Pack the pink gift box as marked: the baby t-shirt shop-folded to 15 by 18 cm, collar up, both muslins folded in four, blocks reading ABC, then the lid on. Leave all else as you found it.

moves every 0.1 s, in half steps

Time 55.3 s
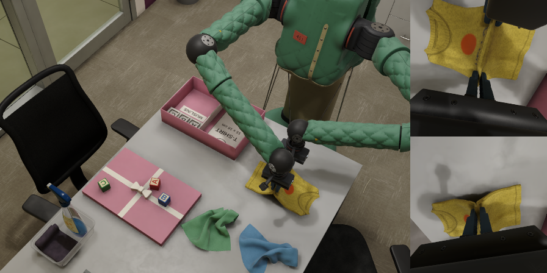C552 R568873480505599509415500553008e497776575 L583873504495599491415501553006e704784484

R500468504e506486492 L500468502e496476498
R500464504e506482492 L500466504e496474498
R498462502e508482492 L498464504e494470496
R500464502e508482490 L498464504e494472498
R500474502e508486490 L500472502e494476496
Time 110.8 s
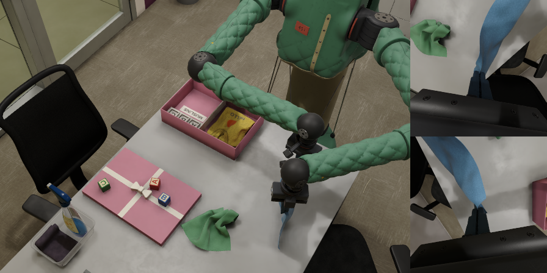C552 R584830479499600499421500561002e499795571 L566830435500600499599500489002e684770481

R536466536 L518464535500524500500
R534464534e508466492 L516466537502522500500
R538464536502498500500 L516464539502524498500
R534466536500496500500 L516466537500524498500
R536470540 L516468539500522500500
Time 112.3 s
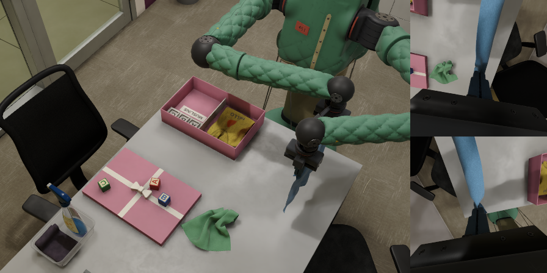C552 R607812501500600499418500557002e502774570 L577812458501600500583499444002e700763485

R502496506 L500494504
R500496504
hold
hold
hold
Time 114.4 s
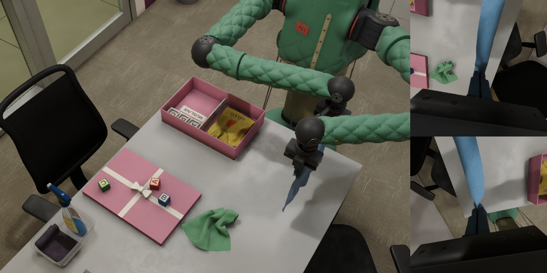C552 R607812501500600499418500557002e502774570 L577812458501600500583500444002e700763485

R500508504 L498506504
R498514502500498500500 L500510502
R498522502 L500514502500502502500
R498528502 L500520504
R498532502 L500524506
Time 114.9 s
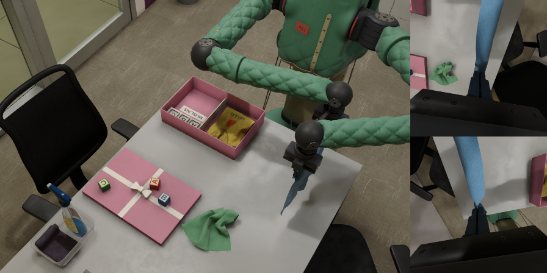C552 R606818501500600499417500556002e502777569 L577817459500600500582500443002e701765484

R496534504 L498526504
R496534504 L498526504e490510496
R496536504 L498530506e490512496
R494534506 L498530506
R492532508 L496530506
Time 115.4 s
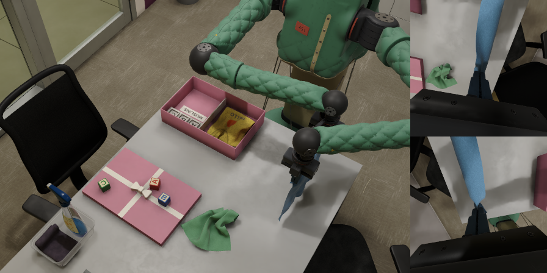C552 R605829501500600499417500556002e500783570 L576826459500600500582500443002e701768484

R486532511502500500500 L488528511
R481530515 L483528515
R477524517 L477524517
R477522519 L475522519
R477522519 L477522519
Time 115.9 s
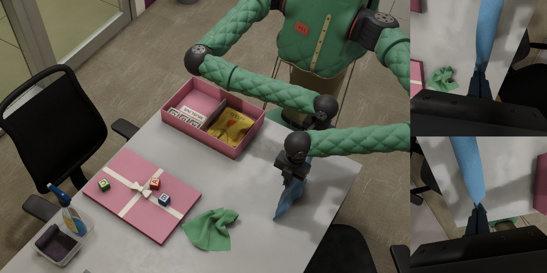C552 R600837505500600500417500556002e495788573 L571834463500600500582500443002e696772483

R477522519 L477522519
R477522519 L475522519e466510494
R475522519 L475522519
R475522519 L475522521
R475522521 L475522521
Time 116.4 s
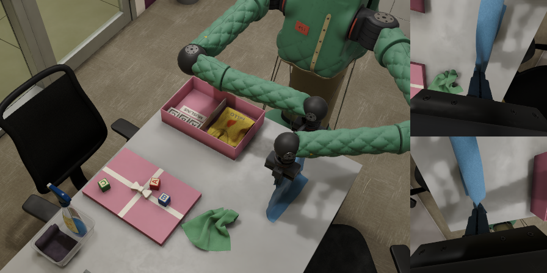C552 R593844509500600500417500556002e489792578 L564841467500600500582500443002e690774482

R475520521 L475520521
R475518519 L475518519
R473518519 L473518519
R473520521 L473518521
R473520521 L473518521e466510498
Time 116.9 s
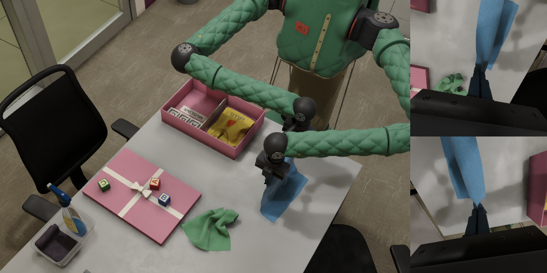C552 R586850514500600500417500556002e482795584 L557847472500600500582500443002e683777481

R475520521 L475518521
R475520521 L473518521
R473518519 L475520521
R473518519 L473520521
R473518519 L473518521
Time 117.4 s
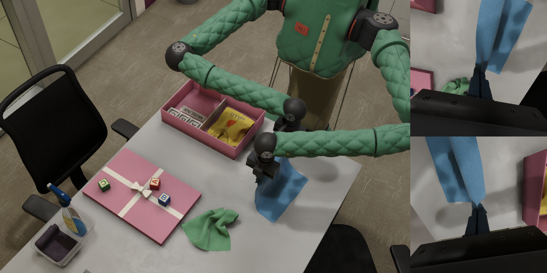C552 R578856519500600500417500556002e476799590 L550853477500600500582500443002e676779480

R473520521 L473520521
R475520521 L475520519
R473520521 L473518521
R473518521 L473516521e460512500
R473516519 L473516519
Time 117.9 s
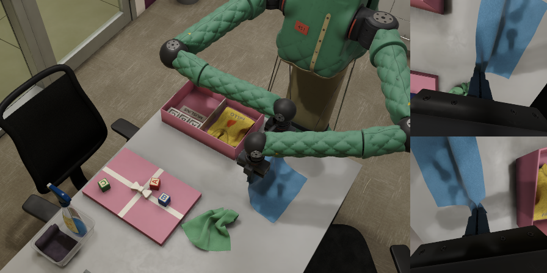C552 R571862524500600500417500556002e470802597 L542858482500600500582500443002e668782480

R477514517 L477516519
R483516517 L483516517
R484508511 L485506513
R490504508 L490502508
R494502506 L494502506
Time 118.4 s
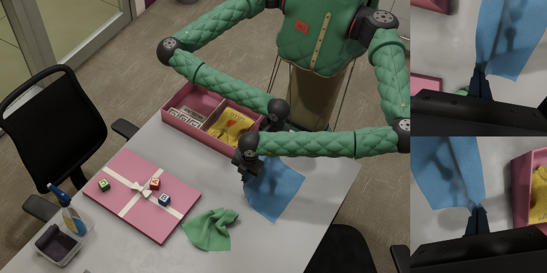C552 R567866527500600500417500556002e467803602 L538862485500600500582500443002e663783480

hold
hold
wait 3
R500496502 L502496502
R502496500500500502500 L504496500
R508496496 L506496496500500502500
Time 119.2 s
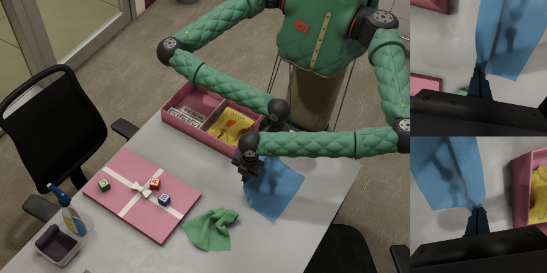C552 R567866527499600501417499556002e467803602 L539862485500600500582500443002e663784480

R512496493500500502500 L510496492502500504500
R516496489502500504500 L513498487502500504500
R517496487502500506500 L515498487502500506500
R519496485504500508500 L517496483504500506500
R519496483504500508500 L521494481504500506500
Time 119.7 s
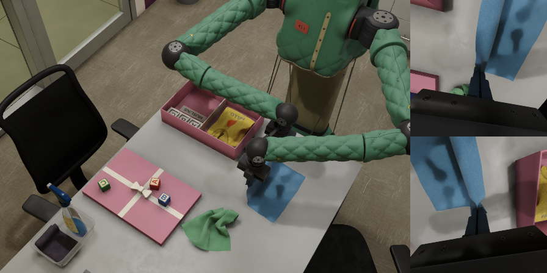C552 R572865522494600504417493556002e473802595 L543862480495600503582506444002e670785480

R521496481504500508500 L521496481504500508500
R519496483504500508500 L519498483506500510500
R519500483506500508500 L519500483506500510500
R517504483506500510500 L519504483506500510500e524516501
R519506485506500510500 L519508483506500510500
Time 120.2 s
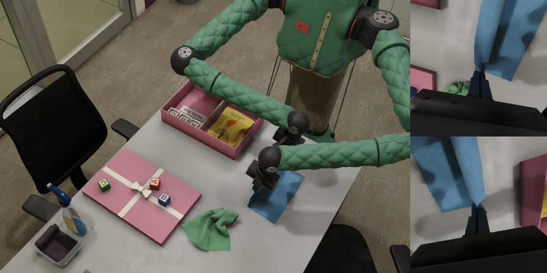C552 R577866517486599509418483555002e482800585 L549863474486599509581517444002e680788480

R517508485504500510500 L519508483506500510500
R515510485504500510500 L517510485506500510500
R517510485506500510500 L517514485506500510500
R515512487507500512500 L519514483506500510500
R517512487507500512500 L517514485507500512500
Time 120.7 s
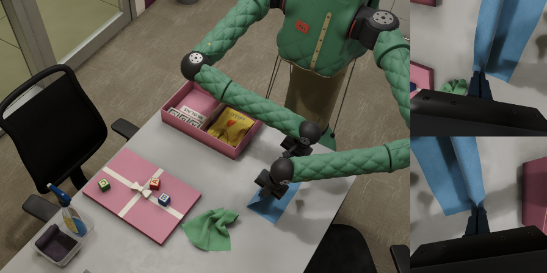C552 R582870512476596515421472554002e492799577 L554868469477596516579528446002e689794481

R515512487507500512500e546482464 L517514487507500512500
R516514489506500510500e546462464 L515516487507500512500
R516512489506500510500e548476466 L515518487507500512500
R514514489508500510500e545498472 L513516487507500512500
R512516489507500512500e553490467 L514518489506500510500
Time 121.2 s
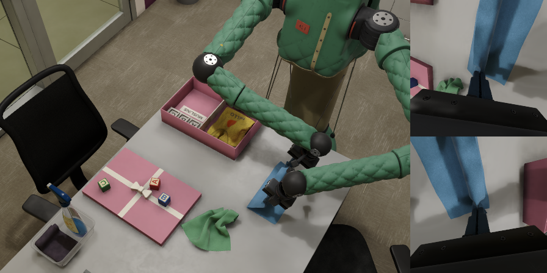C552 R586875508467592522424460552002e503793568 L558873465467592522576540448002e697800482

R512518491507500512500e555478467 L514520489506500510500
R512516491506500510500e553488471 L514520489509500512500e510528506
R512516491506500510500 L512520491509500512500
R512518493506500510500 L510520492506500510500
R510520496506500510500 L512526491504500510500
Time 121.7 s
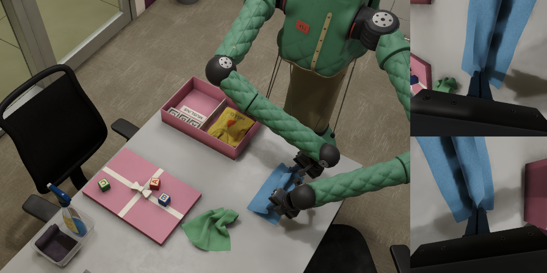C552 R589881506458586528429450549002e515790562 L561880462458586528571550451002e702806484

R508516494504500510500 L510520492504500510500
R510516496504500508500 L508518496506500508500
R506512498504500506500 L506514498504500506500
R504510500502500504500 L504512498502500506500
R502506500502500504500 L502504500
